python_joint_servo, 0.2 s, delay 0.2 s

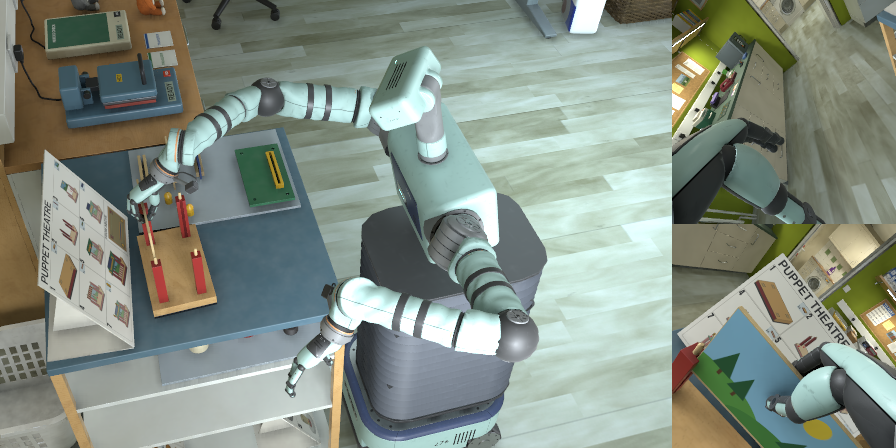R joints 107 40 -73 61 93 -78 64, 722 -90 216, 6 0 -100, 99 11 6, 0, tips 13 33 104, 17 46 105, 4 46 105. L joints 130 113 -109 127 -132 86 -137, 462 403 203, 0 0 -100, -91 -42 0, 81, tips 13 10 103, 18 -89 104, 3 -90 105. Torso joints 170. Base. Camera 676 1229 1525, -20 -66 -72, -96 27 3
right.servo_j([1.873, 0.700, -1.280, 1.064, 1.627, -1.359, 1.118])
right.gripper.move(0.000)
right.move_thumb(0.013, 0.033, 0.104)
right.move_index(0.017, 0.046, 0.105)
right.move_middle(0.004, 0.046, 0.105)
left.servo_j([2.269, 1.968, -1.904, 2.223, -2.308, 1.495, -2.391])
left.gripper.move(0.081)
left.move_thumb(0.013, 0.010, 0.103)
left.move_index(0.018, -0.089, 0.104)
left.move_middle(0.003, -0.090, 0.105)
torso.move(0.170)
base.move(0.000, 0.000, 0.000)

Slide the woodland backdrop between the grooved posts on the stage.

right.servo_j([1.792, 0.702, -1.350, 1.128, 1.522, -1.233, 1.171])
right.move_thumb(0.015, 0.043, 0.100)
right.move_index(0.017, 0.040, 0.103)
right.move_middle(0.004, 0.042, 0.103)
left.servo_j([2.273, 1.972, -1.899, 2.223, -2.307, 1.501, -2.397])
torso.move(0.168)
